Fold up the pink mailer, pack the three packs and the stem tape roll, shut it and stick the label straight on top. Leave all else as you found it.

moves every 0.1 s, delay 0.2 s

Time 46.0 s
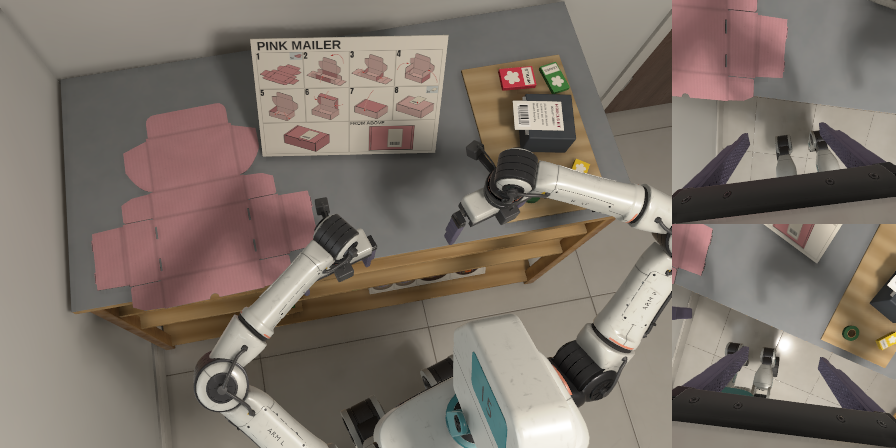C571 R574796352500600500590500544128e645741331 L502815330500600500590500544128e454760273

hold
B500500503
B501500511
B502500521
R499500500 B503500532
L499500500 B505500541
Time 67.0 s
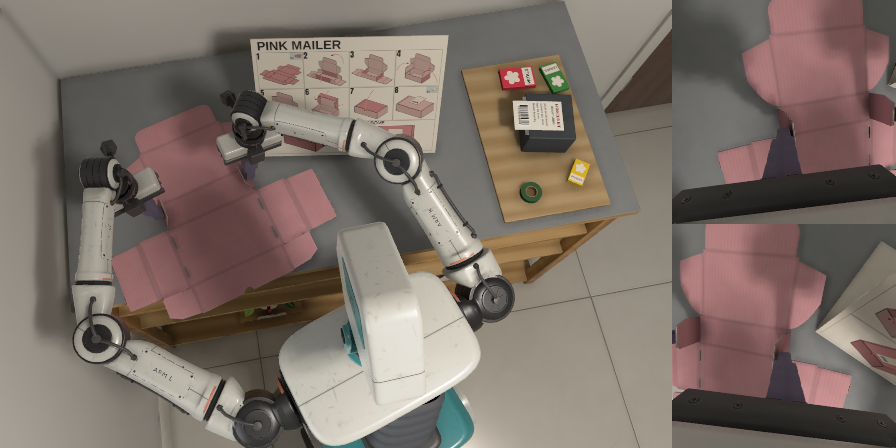C571 R450830394485598492588517543000e531763374 L403831371515599507589483543000e398776292

R485518493495500510500 L515518507504500490500
R489518495 L511518505503500494500
R493516497499500502500 L507515504
R497512498 L504511502
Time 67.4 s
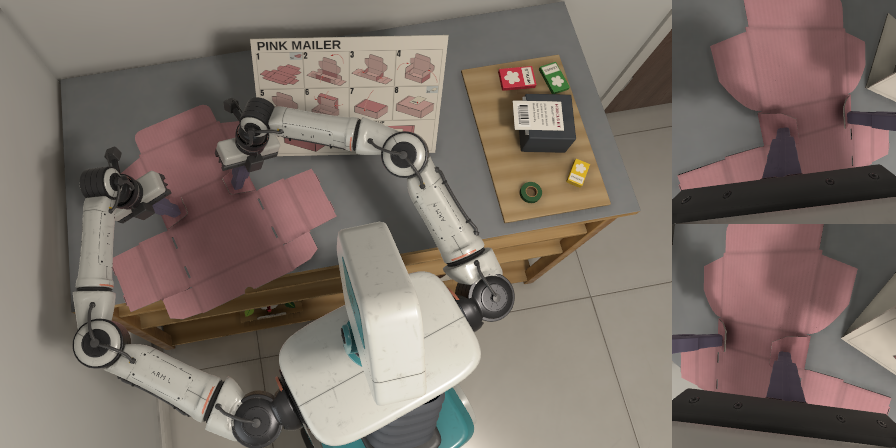C571 R443837390470594485585534541000e535768378 L410838374530594514585467541000e396782291

R500505500 L501505500
R504486502502500497500 L497483498498500503500
R508467503503500494500e492479488 L492462495496500506500
R511458501504500493500 L491455490497500508500
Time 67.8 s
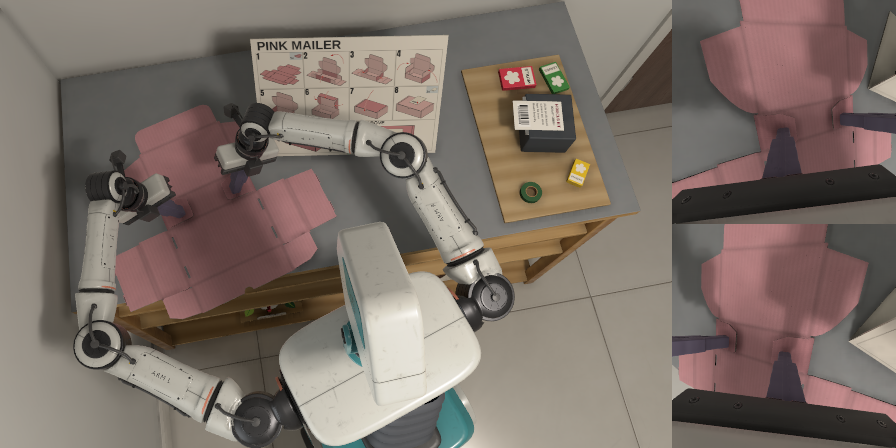C571 R442840390469594485584534541000e534771379 L411840375530594514585467541000e396784290

R514464498503500493500 L492465482497500508500
R520479491502500493500 L494483470496500507500
R528492484502500494500 L495498458496500505500
R534502478503500495500 L496508451497500505500e486501458
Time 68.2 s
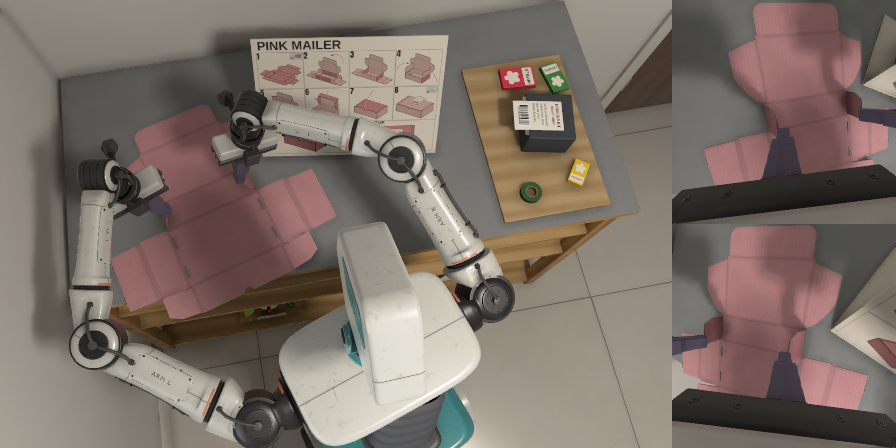C571 R447824389479597490587523543000e532762374 L407824369519598510588479542000e397775290

R537508475503500495500 L497511448497500505500
R539511474502500495500e529481501 L498512447497500505500
R539512474501500495500e526483499 L497513448497500504500
R538511473501500495500e523485497 L497513447497500504500
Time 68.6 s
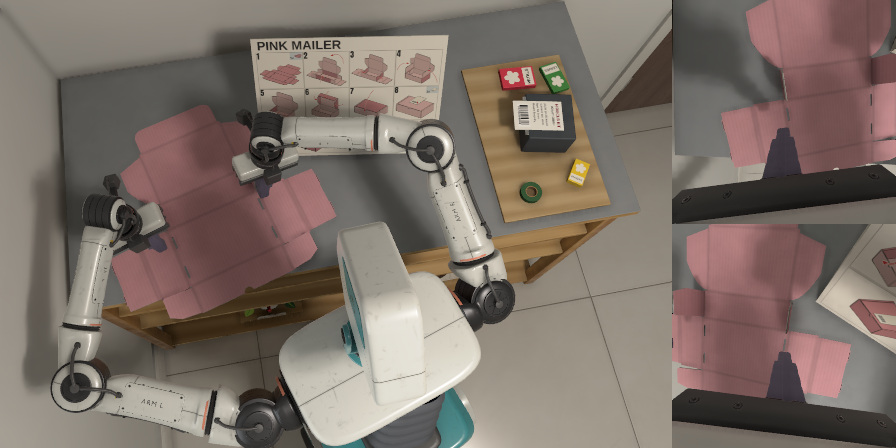C571 R462826379487599494589515543000e544753375 L406827347510599506589488544000e392775273

R538511473502500494500 L497513448496500505500
R538510473502500494500 L497515452496500505500
R538511475501499495500 L498518459497501504500
R533515478501499495500e512491496 L499522475
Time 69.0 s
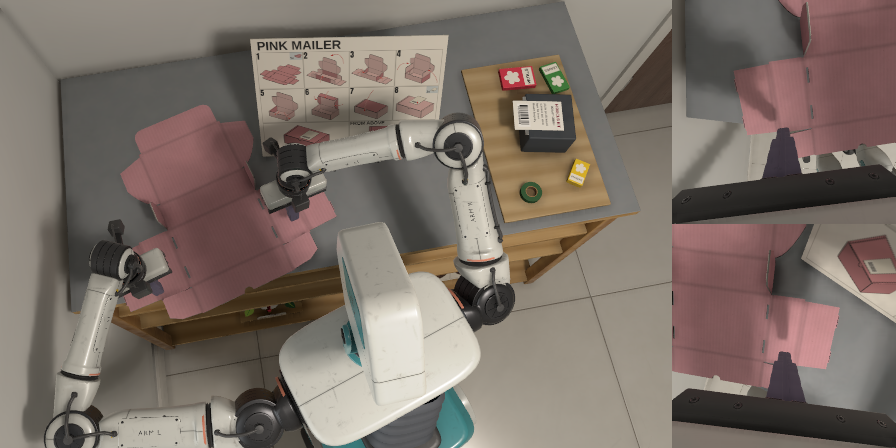C571 R479831368494600498590507543000e555745374 L404833324502600502590497544000e390781253

R525518483501500496500 L500524490
R513520490 L500521498
R505521497 L500515500
R501513500 L500507500
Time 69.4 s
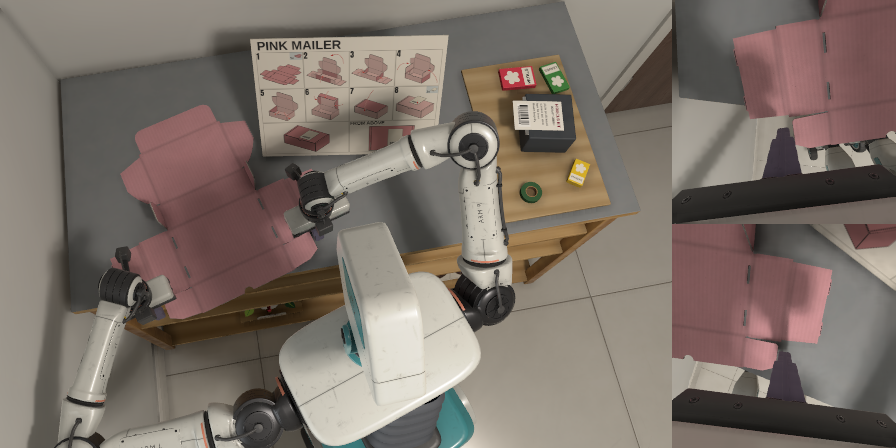C571 R492838359499600500590501544000e561741372 L404843315500600500590500543000e391786242

R499504500 L500502500
hold
R500500500
R500500500 L500499501
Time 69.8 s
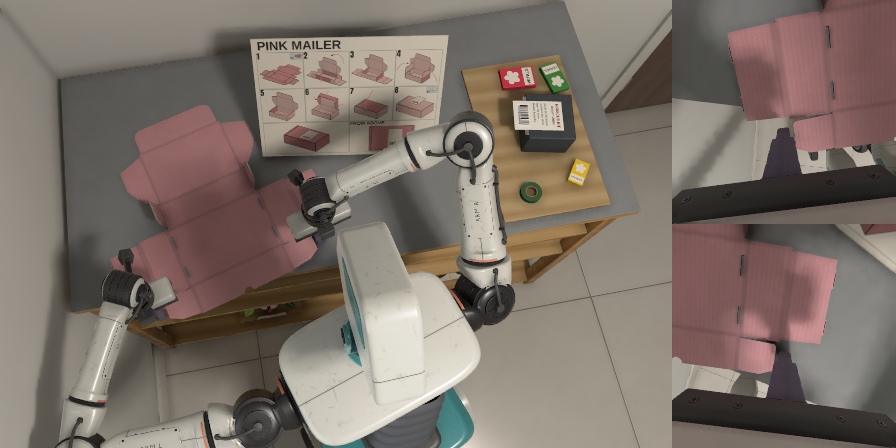C571 R493842359500600500590501544000e559743373 L404845315500600500590500543000e390787242

R496500498 L503496502500499500500
R493501497 L506493504
R495501497 L504494503
R498499499 L502496501
R498495499500499500500 L502495501
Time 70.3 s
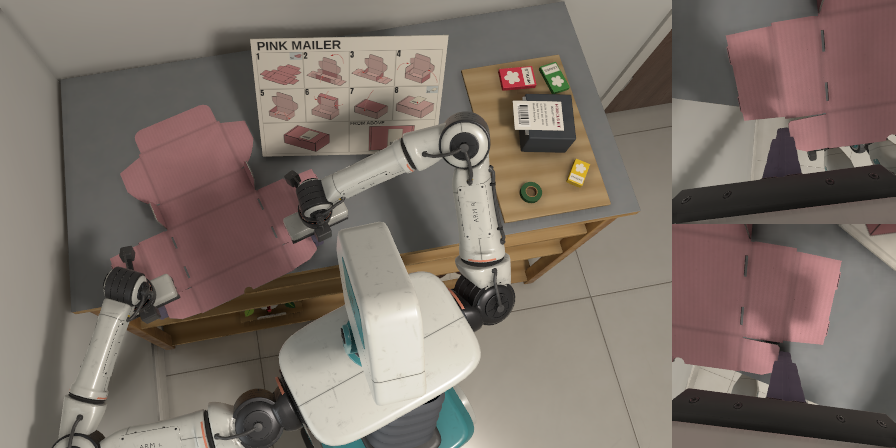C571 R491843358500600500590500544000e558743373 L405843316500600500590500544000e390786243

R497491499 L503493501
R496489498 L504490502
R494488497e499494495 L505488503
R492487496 L508487504
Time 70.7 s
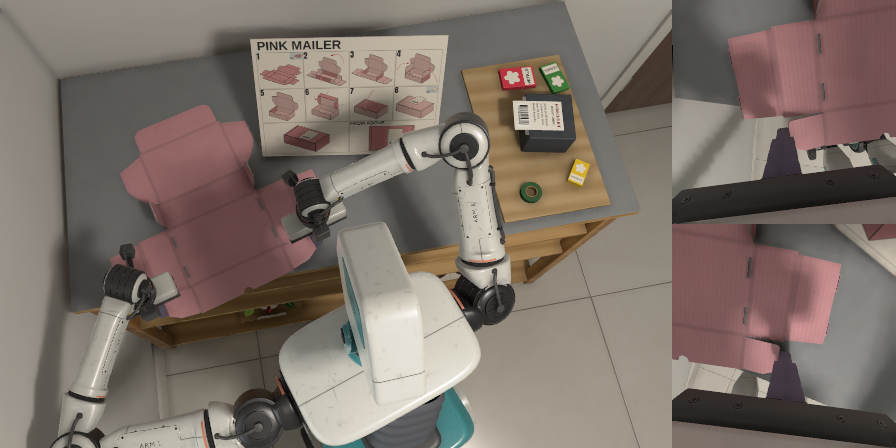C571 R490840358500600500590500545000e557743373 L406841316500600500590500544000e390785244

R489486494 L511486505
R485486492 L515486507
R481486491499500501500 L518487509500500499500e500488514
R476489489498500504500 L522490511502500496500
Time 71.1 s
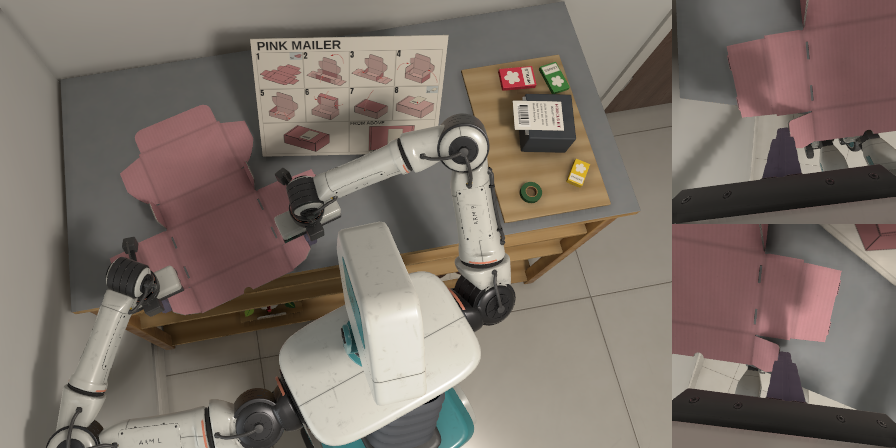C571 R487834356501600500590499544000e556741371 L410834318499600500590501544000e390783247

R474493487497500507500 L524493512504500493500
R475497487495500510500e499503502 L524497512504500490500
R477501489494500512500 L523501512505500489500
R479506490494500512500 L522507511506500488500
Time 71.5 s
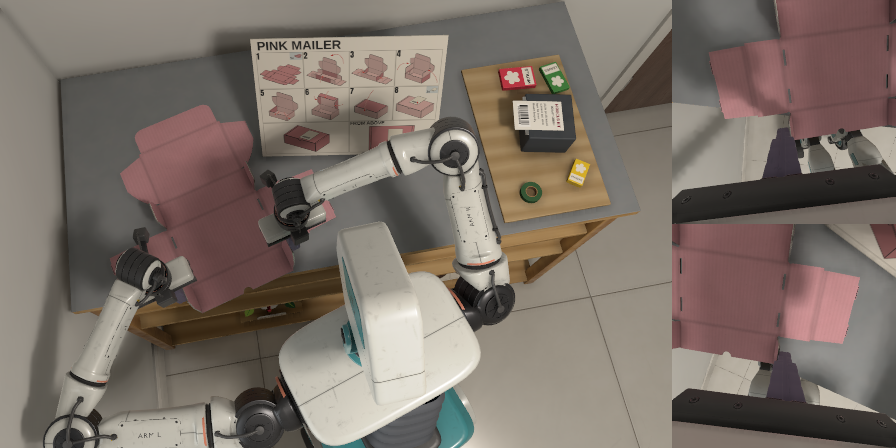C571 R477830351494600497589507544000e551741369 L419830323506600503590493544000e390779252

R480511490494500512500 L521511510506500488500
R482516491495500511500 L518515508506500489500
R485518493495500510500 L515518507505500490500
R489517495497500506500 L510518505503500494500
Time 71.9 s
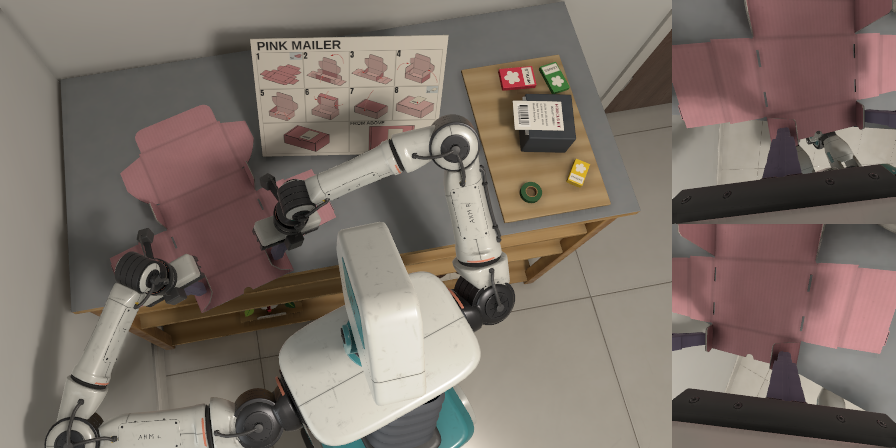C571 R468833346476596488586527543000e553744372 L429834327524597511587474542000e390782250

R494515497 L507515503
R497512498e492501498 L503511501
R500505499 L500505500
R504482502502500497500 L496483499498500503500
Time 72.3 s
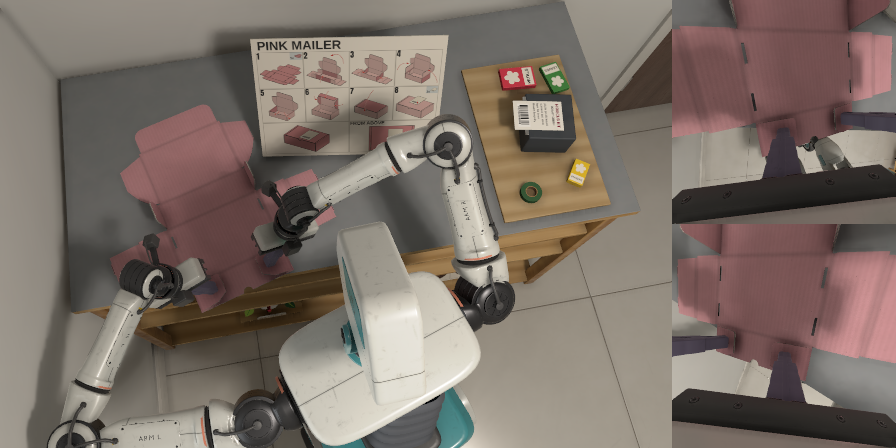C571 R463840344469594485584534542000e551749375 L433841329530594515585466541000e389786248

R508462506503500493500 L490462497496500507500e500484511
R511456511503500492500 L484456497496500508500e501480511
R515465516503500492500 L478465498496500507500
R521484526504500493500 L465484500496500507500
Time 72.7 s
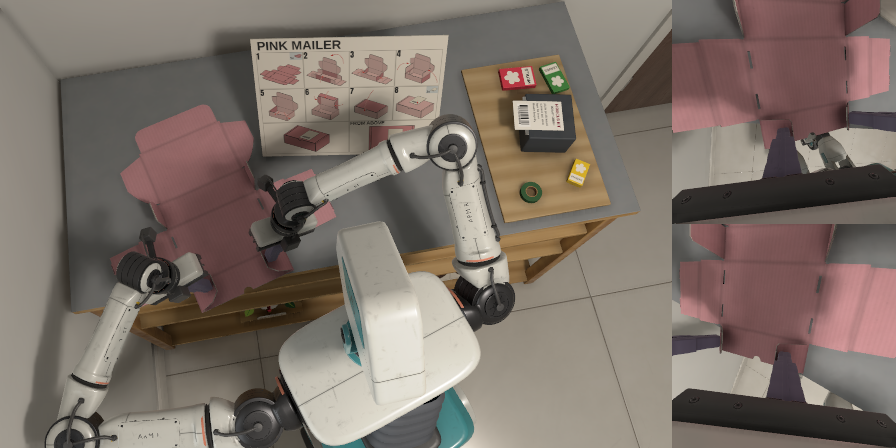C571 R466830346475596488586528543000e552745373 L430830329524596512587473542000e389783251

R527500536504500494500e517501505 L455500501497500507500
R530510541503500494500e518505509 L449510501497500506500
R530513543502500494500e518507510 L446514502497500506500
R531514543503500494500 L445515502497500507500
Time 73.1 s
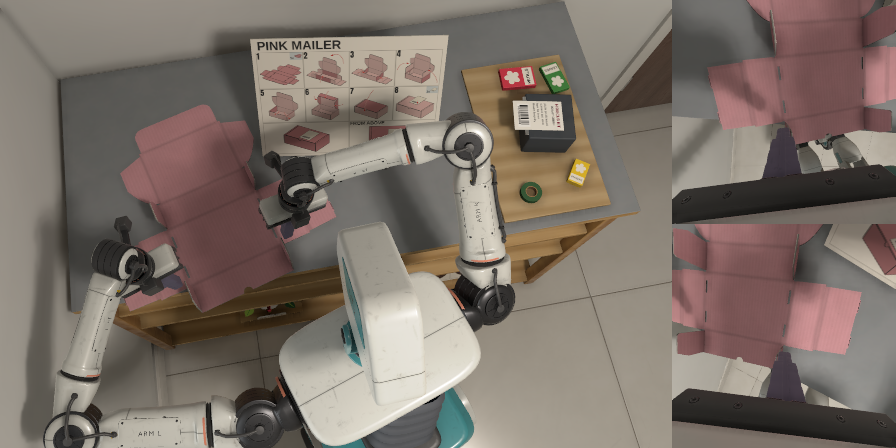C571 R476825359485599493588517544000e558743373 L414825329515599507589484543000e390779253

R531514544504500493500 L445515502497500507500
R531514543503500493500 L445514502497500507500
R530516541503500494500e512508507 L448516502497500507500
R522521530503500496500 L463522501498500506500
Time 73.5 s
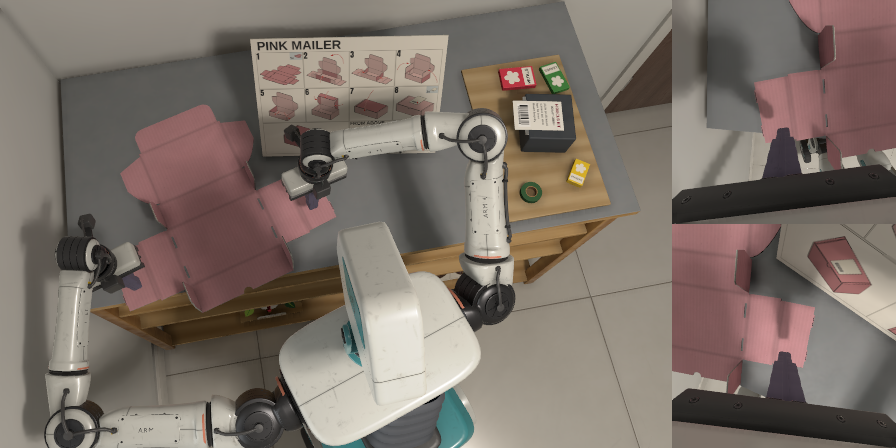C571 R490831378494600497589507544000e566747377 L390831329507600502590493544000e389781254

R512526517502500497500 L480528500
R505524507 L491525501
R501516502 L497516501
R500508500 L500507500
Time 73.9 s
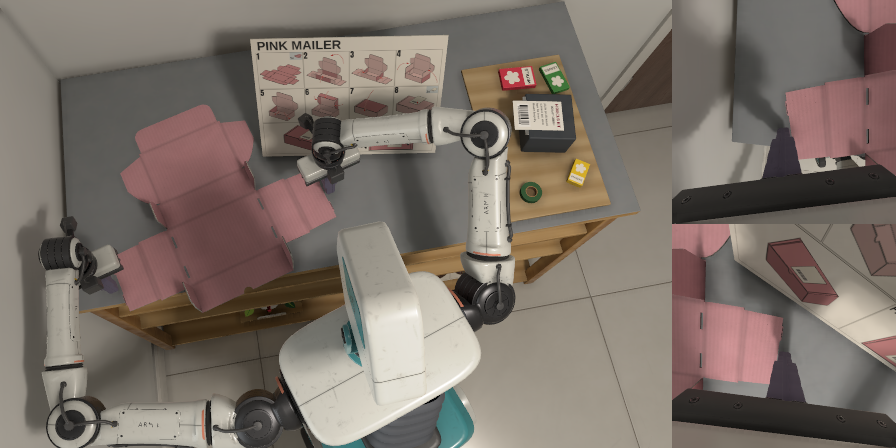C571 R498839389500600499590501544000e570751381 L377840330501600500590499544000e389783257

Le500498500
hold
hold
R497501497 L504502502
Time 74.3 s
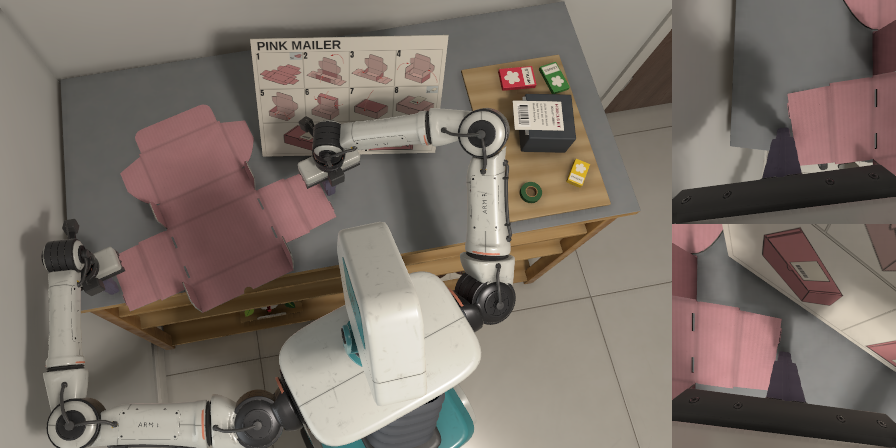C571 R498843390500600500590500544000e569753382 L376844330500600500590500544000e389784256

R494501495 L506501504
R494500495 L506500504
R497498498 L503499502
R498495498 L503495502
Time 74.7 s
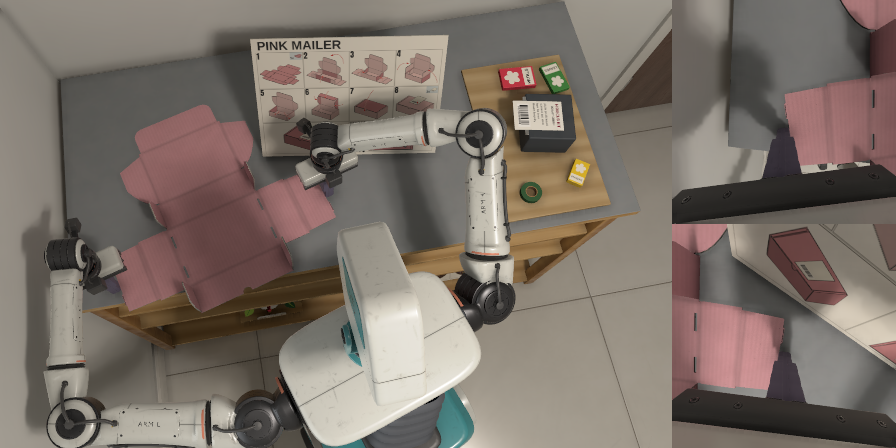C571 R497843389500600500590500544000e568753382 L377844331500600500590500544000e389783257

R497490498 L503490502
R496486498 L504486502
R494484498e499493495 L506485503
R492483496e497492494 L508483505
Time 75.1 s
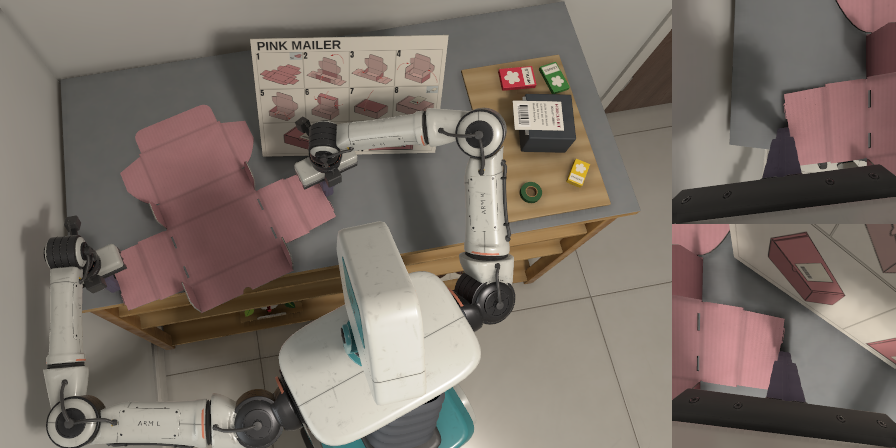C571 R497841389501600500590499544000e568752381 L377841331499600500590501544000e389783257

R489482494e495493495 L510482506
R486483493e492494495 L514484507
R483485492 L516486508
R482488491 L517488509
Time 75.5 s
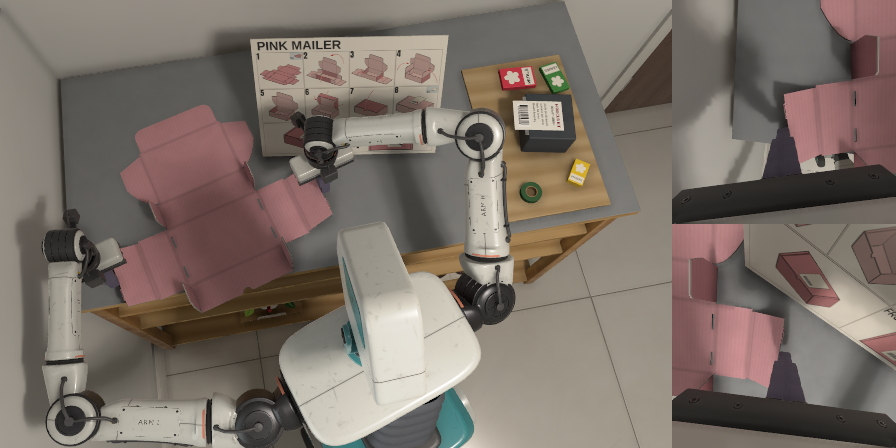C571 R494834387501600500590499544000e566749379 L379834332499600499590501544000e389781259

R483492492 L516492508e502491505
R495501498 L504502503e501496499
R509510504 L490510496e499504495
R515516507 L483516493
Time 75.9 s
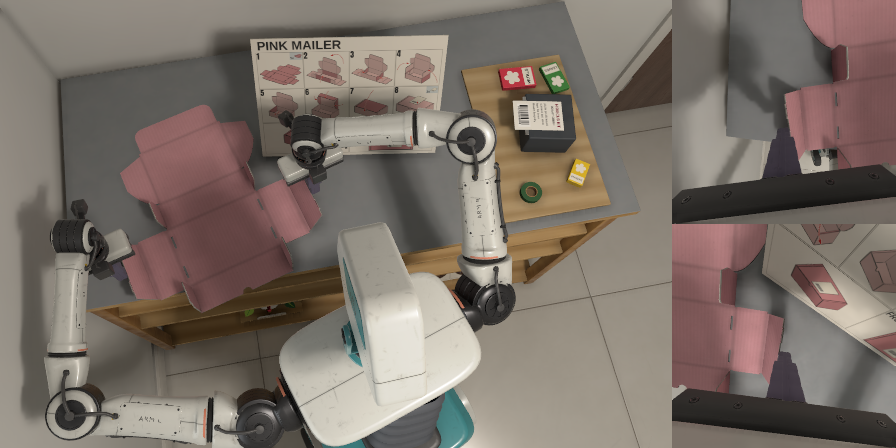C571 R489828385501600500590499544000e561747377 L385829334499600500590501544000e390778262

R515514507 L484514493
R510496505 L490495495500500500500
R503478500501501501536 L497476501500500500536
R491477483507501504500e501480486 L509476518499500500500
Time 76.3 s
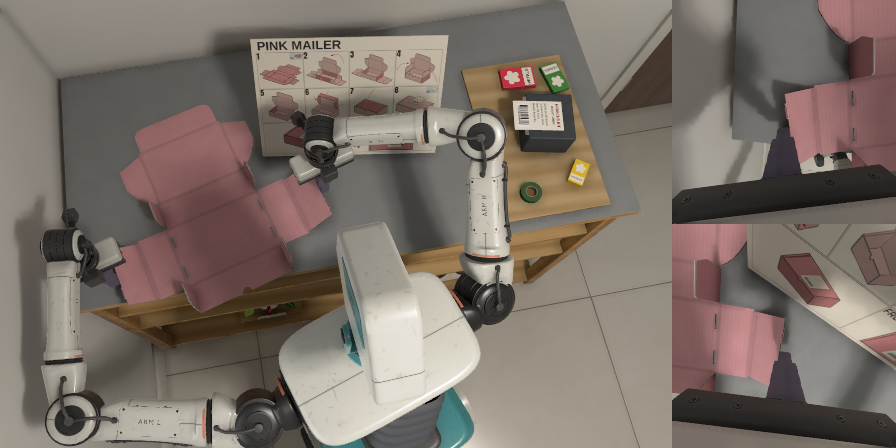C571 R495833388500600500590500544000e567749379 L378834331500600500590500544000e389780259

R480486467513500506500e493472477 L518486535498500500500
R476490460515500507500e486470472 L523491544497500499500
R475490458516500508500 L523491545497500499500
R475490458516500508500 L523490544498500499500
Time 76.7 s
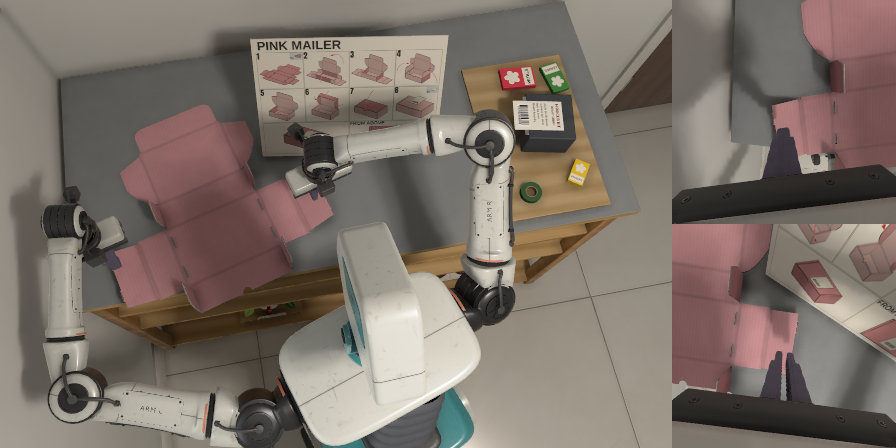C571 R490825378494599513590500544019e568741373 L383825342501600498590500543000e391776268

R476490458515500508500 L523491544499500499500
R476489459515500508500e473475452 L523491544498500499500
R478491461514500507500e473483455 L522492541
R485499474509499505500e480495476 L514499527500500500500
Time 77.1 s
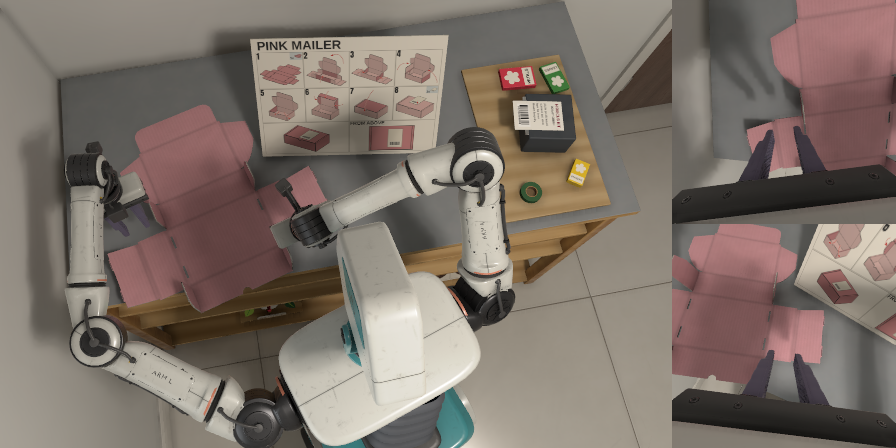C571 R479820360482591537590500544036e558729357 L394821362503600493590500544036e399771291

R494506490e489502496 L505506512500500500500
R498505498500500501500e495503504 L500506503
Re498502503 L500503501
hold
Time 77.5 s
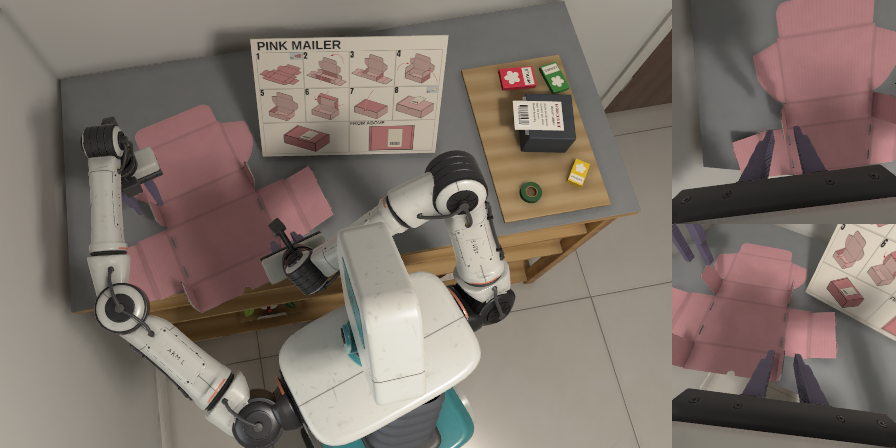C571 R473820351477585548590500544036e548725344 L399821371504600492590500544036e408770305

L500500500
R500503500 L500502500
R499516499 L500515500
R498529499 L500529501
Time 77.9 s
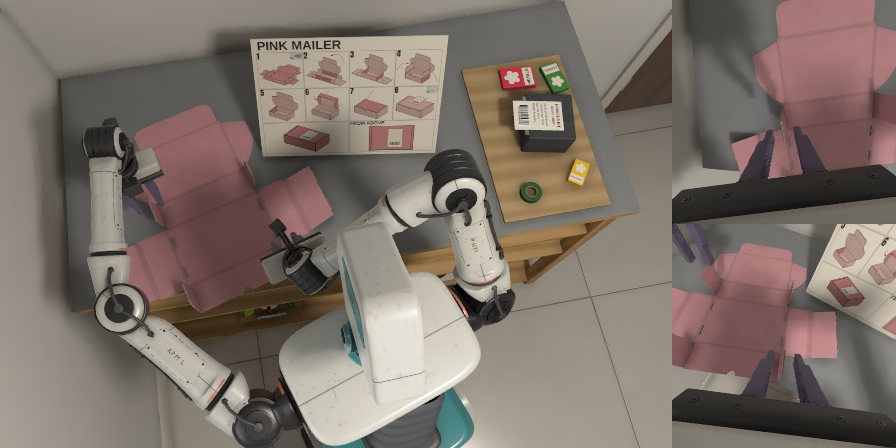C571 R473821351477585547590500544036e548725345 L399821371504600492590500544036e407771304

R498530499 L500531501500501500500
R498523499500501500464 L501523501500501500464
R499512499 L502512501
hold
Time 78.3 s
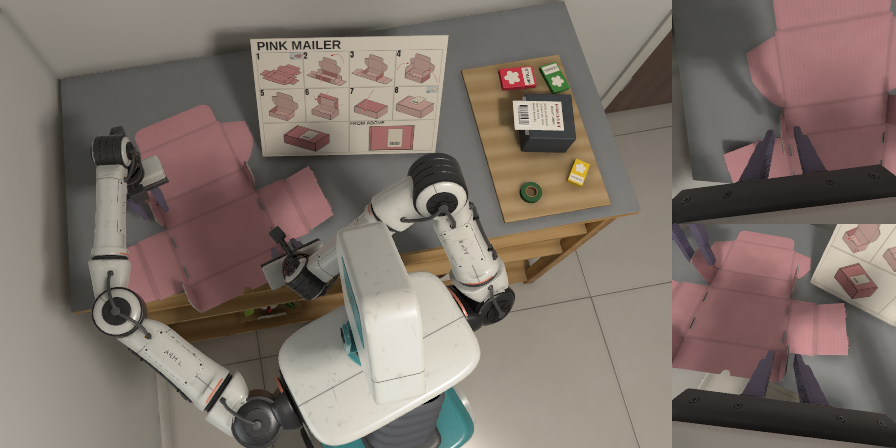C571 R473832350477585547590500544036e542727345 L399832372504600492590500543036e405775303

R500500500
L500500500
hold
R500500500499500499500 L500500500501500501500
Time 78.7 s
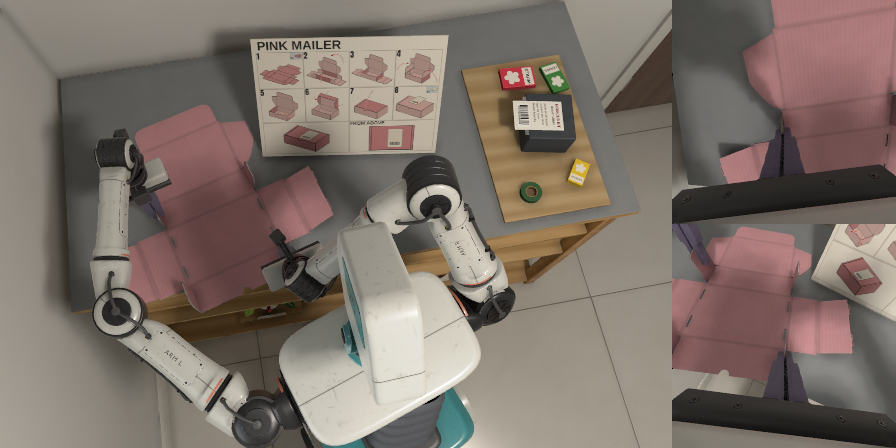C571 R472834350477585548590500543002e539728344 L400834372504600492590500543002e405776303

R499499503493500497500e506504514 L500499498506500503500
R498498505487500494500 L501497496511500505500
R497498506484500492500 L501497496513500506500
R497498506484500492500 L501497496513500506500
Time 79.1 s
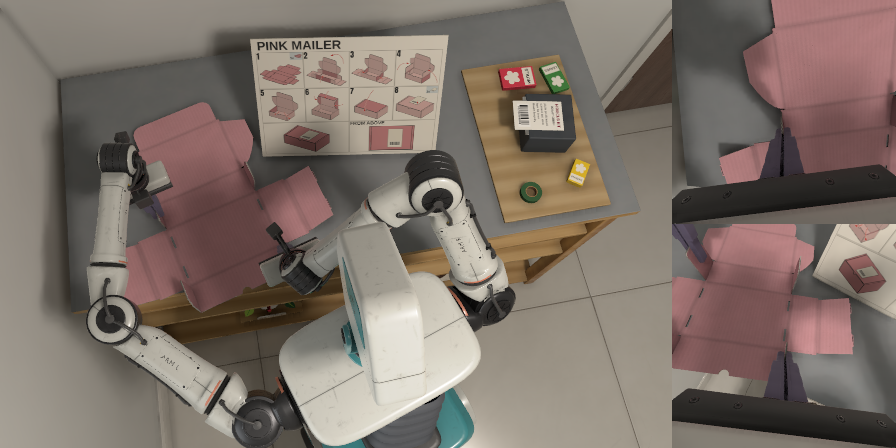C571 R472833350479587544590500543002e540729347 L400834372502600496590500543002e403776300

R497499506484500493500 L502497495513500506500e487497468
R498500506484500493500 L502497495513500506500
R498500506483500492500 L502498495513501506500
R497501506483500492500 L502498495514501506500
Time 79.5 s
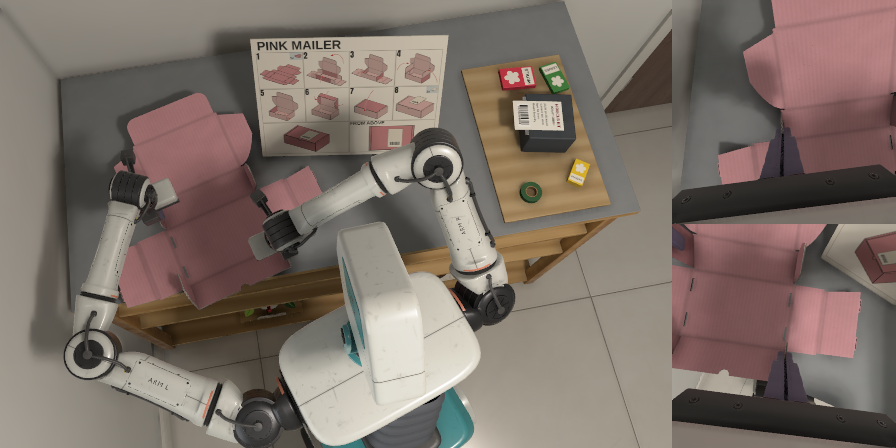C571 R471832353491598518590500544002e543738362 L401832369490598518590501544002e395775285

R497502506484500492500 L502498495514501506500
R497502506484500492500 L502499495513500506500
R497503506484500492500 L502499495513500506500
R497503506484500493500e484524506 L502499494513501506500
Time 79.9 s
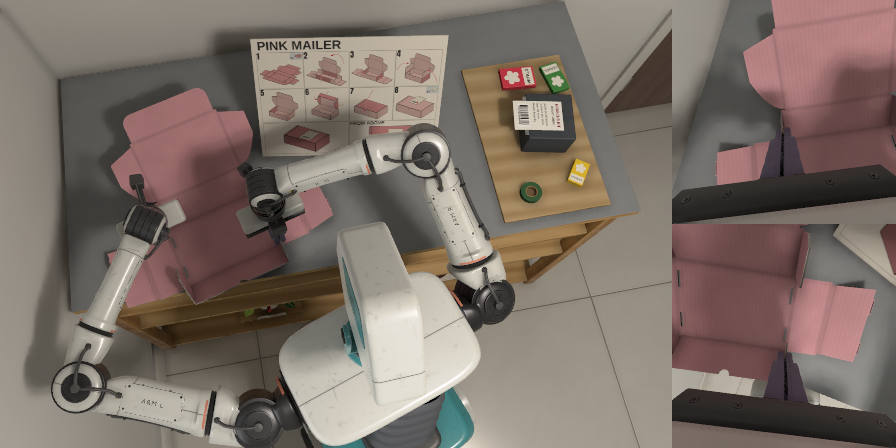C571 R469832356504600492590500543002e541750371 L402831367482591538590500543002e391777272

R497504505485500493500 L502500494513501506500
R497504505485500492500 L503500495514500507500
R497505505484500492500 L503500495514500507500
R498505505485500493538 L502500495512501505500
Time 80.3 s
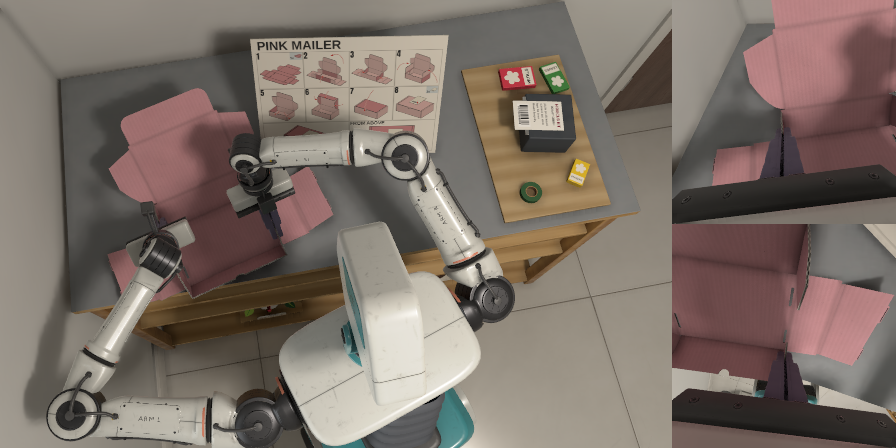C571 R468832359515593468590500543002e534761374 L403831364473579555590500544002e389781261

R499504502491500496500 L501500497507501503500
hold
hold
R500501501
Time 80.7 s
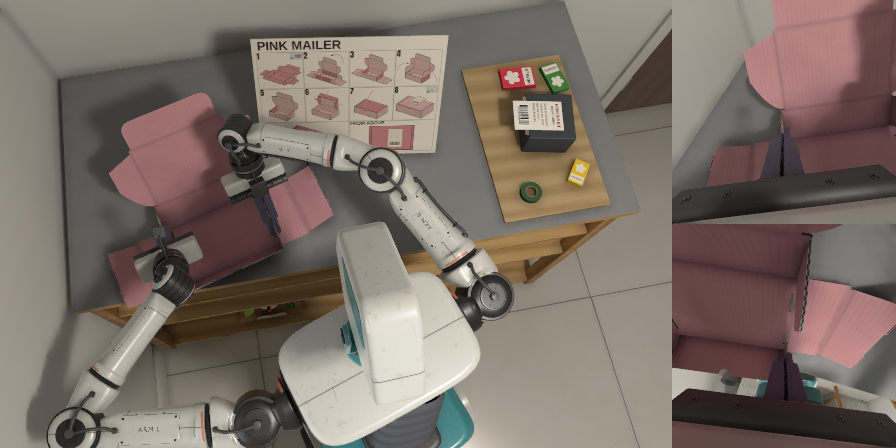C571 R467833361523585452590500543002e524773372 L404831363468569565590500543002e389785253

hold
R498500503501500501500
R494499512506500503500
R489498523511500505500
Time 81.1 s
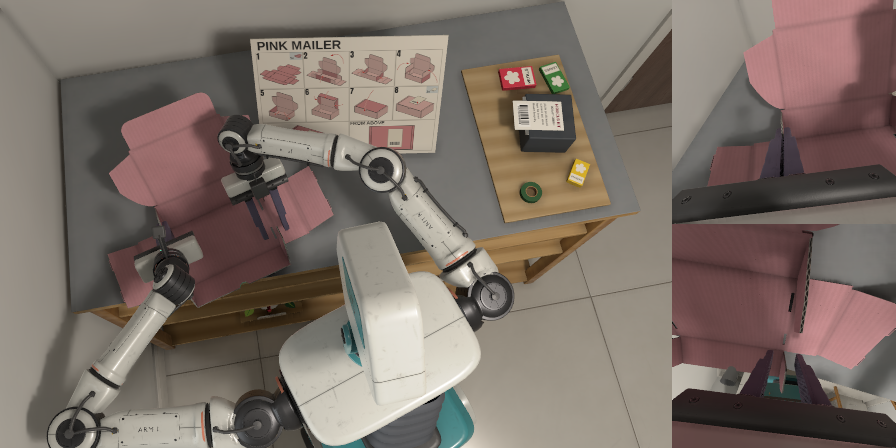C571 R467834361523585452590500543040e524774372 L404831363468569565590500543002e389785253

R487498528514501506500 L500500500
R487499529514500507500
R487498529514500507500
R487497529514500507500
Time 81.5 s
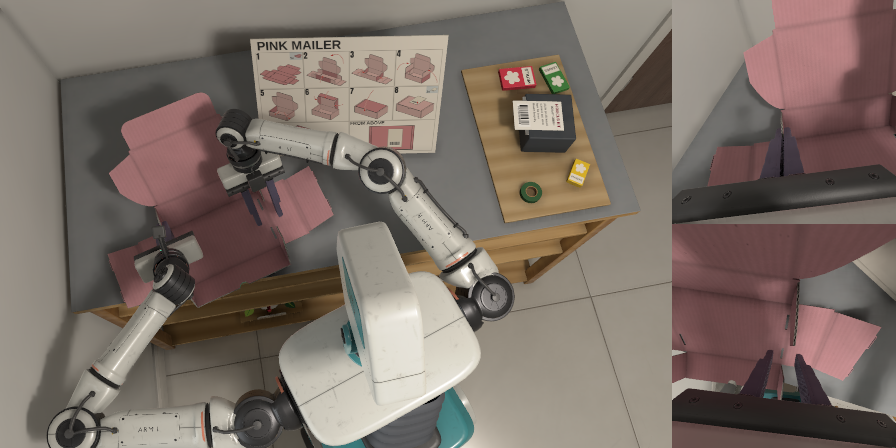C571 R463833371516593467590500543040e524771371 L404831363468569565590500543002e389785253

R486497528515500507500
R486497526513500506460e500490495
R491498516508500504500
hold
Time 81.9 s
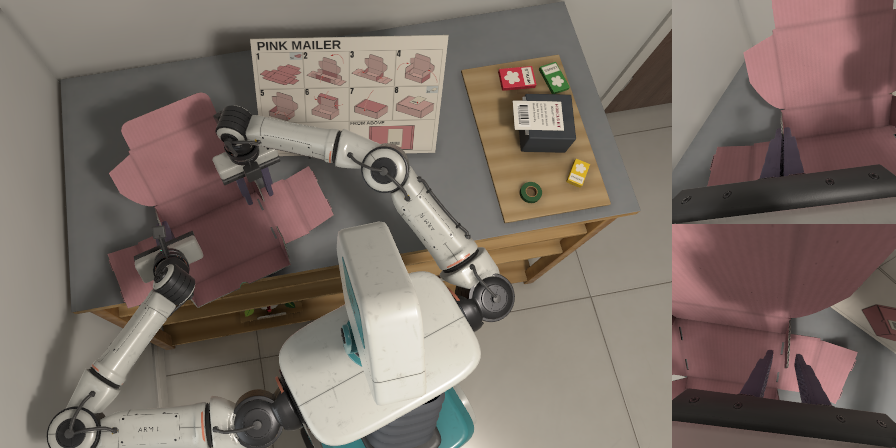C571 R457832383506599487590500543040e525767370 L404831363468569565590500543002e389785253

R500500501
hold
hold
L500500500501500500528
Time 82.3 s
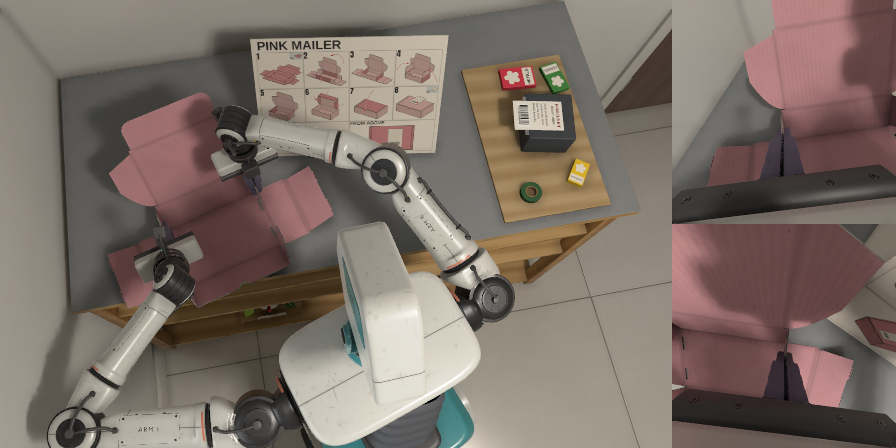C571 R455832386503600492590501543002e525765369 L404831363468569565590500544002e389785253

hold
hold
hold
hold
hold
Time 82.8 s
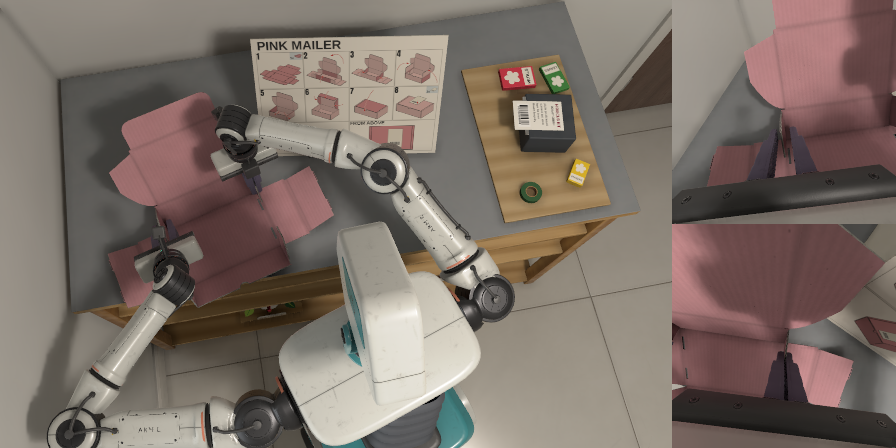C571 R455832386504600491590501543002e525765369 L404831363468569566590500543030e389785253

L501498498
L507485486
R500500500502500501500 L513472473500498499536
R501501498507500503500 L513473470500487490500
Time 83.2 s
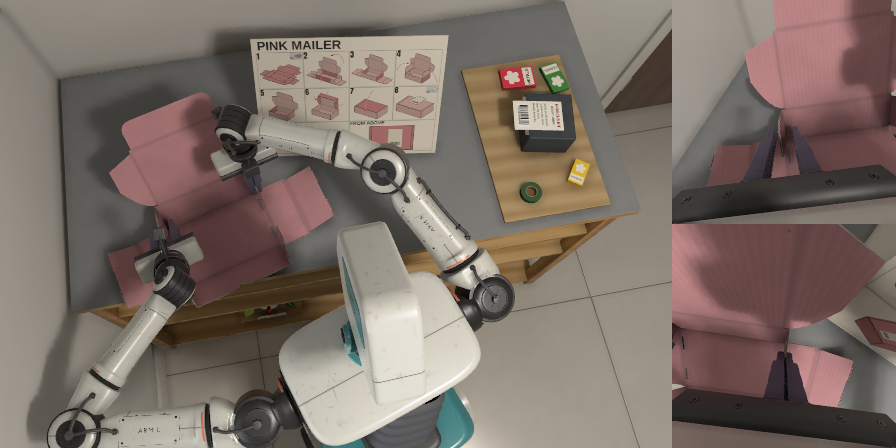C571 R455832386504600491590501543002e525765369 L405830361468568566590500544030e389785252

R502502496513500506500 L511479472500474481500
R503503495515500507500 L511483473501466476500e501483513
R503503495515500507500 L512484473501463474500e502481513
R502504495515500507500 L511484474501463473500e503483511
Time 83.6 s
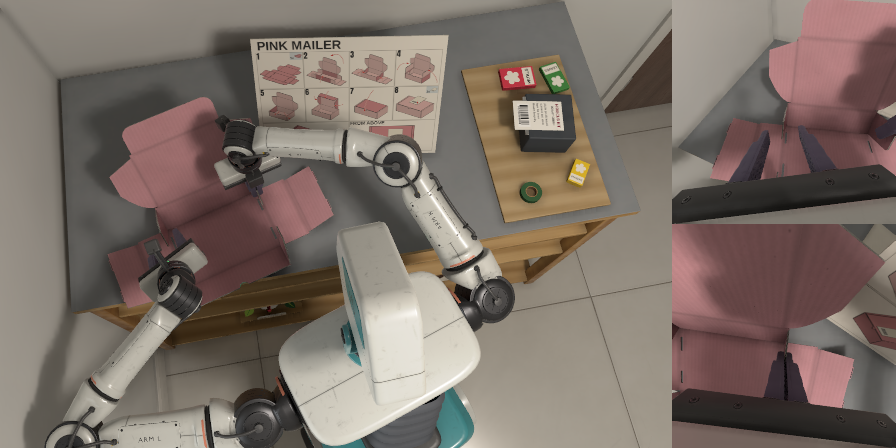C571 R456832384498600504590500543002e530759371 L410819349466574558574483565063e390782249

R502504495514500507500 L512485474500463473500
R503504495514500506500 L512492475500465474500
R502504495515500506500e502478480 L511501476501467476500
R502504495515500507500e498478476 L509513478501469478500
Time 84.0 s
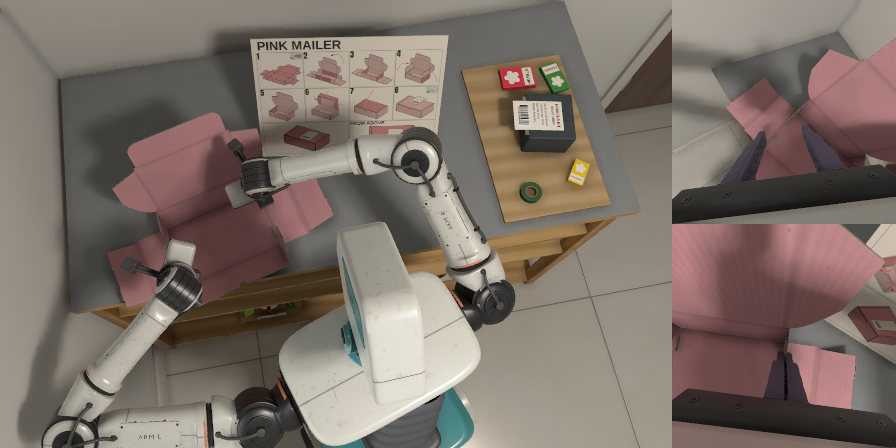C571 R457834382487596526590500543002e537748368 L415812337471586541517463591066e390775253

R502505495515500507500e495480474 L507524480500473481500
R502506496514500506500 L505530486500482487500
R502506497513500506500e489491479 L503528493500490493500
R501507498508500504500e492499492 L501517497500496497500
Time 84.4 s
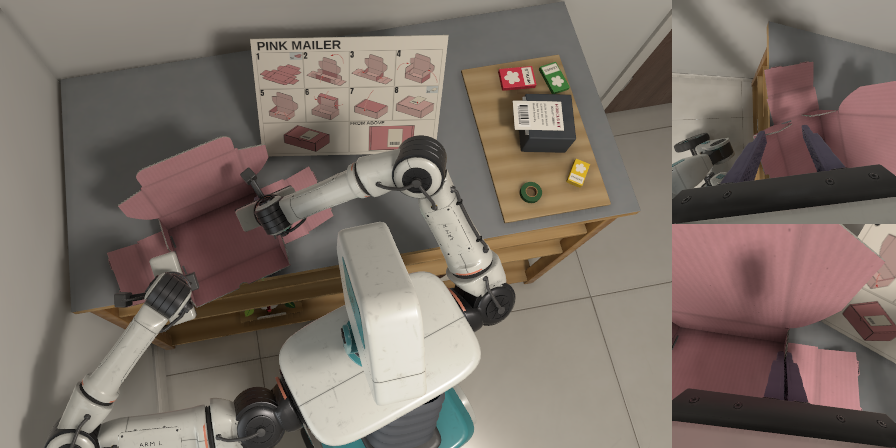C571 R458836380477585547590500543002e537739358 L419820328483593532466464587066e390778248

R501509500503500501500e495506502 L500505501
R501510499e496506504 L497497507
Re497504502 L493494514
L492493517498500499500
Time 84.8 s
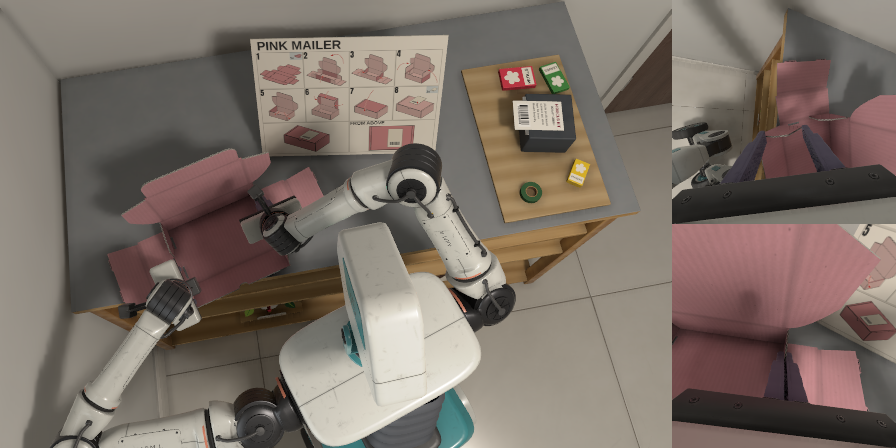C571 R458837380473579556590500543002e534737354 L419826327485594531459465585066e390781245

L493495519497500498500
L493497520494500497500
L492500521491500496500
L491504521489500495500e502489532
